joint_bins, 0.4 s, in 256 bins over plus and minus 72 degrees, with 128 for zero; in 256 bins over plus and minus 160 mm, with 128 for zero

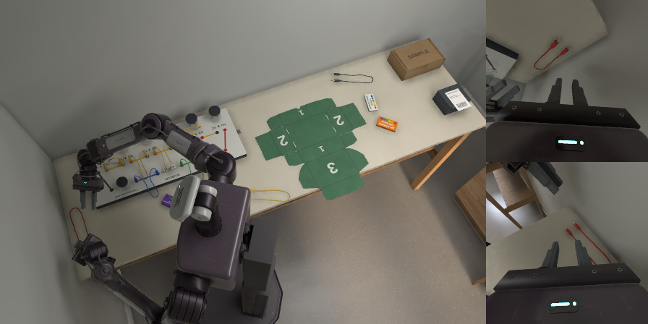R joints 90 28 -126 56 -17 59 -124, 626 -103 1004, -8 76 -64, 99 10 0, 32. L joints 15 9 -20 105 -30 -73 40, 588 70 1015, 62 -16 -76, 25 97 0, 20. Torso joints 836. Base. Camera -127 369 2612, 10 -44 -89, -98 -21 0

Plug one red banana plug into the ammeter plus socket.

128 128 128 128 128 128 128 74 128 128 128 128 128 128 128 46 128 127 128 136
